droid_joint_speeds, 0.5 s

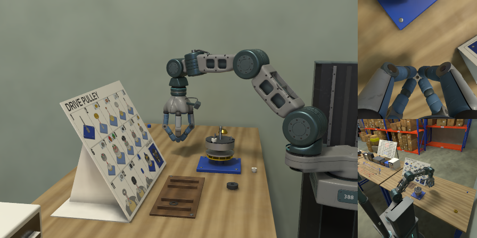R joints 68 45 38 64 -1 77 -34, -58 -597 79, 0 0 -100, 21 -98 0, 12, tips 0 -15 157, 15 0 157, 0 15 158, -15 0 158. Torso joints 534. Base. Camera 1457 -275 473, -96 -20 -21, -21 98 1

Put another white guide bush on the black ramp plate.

[-0.38, 0.57, -0.76, 0.67, -0.01, 0.10, 0.48, 1.00, 0.000, 0.000, 0.000, 0.000, 0.000, 0.000, 0.000, 0.000, 0.000, 0.000, 0.000, 0.000, 0.000, 0.000, 0.000, 0.000]
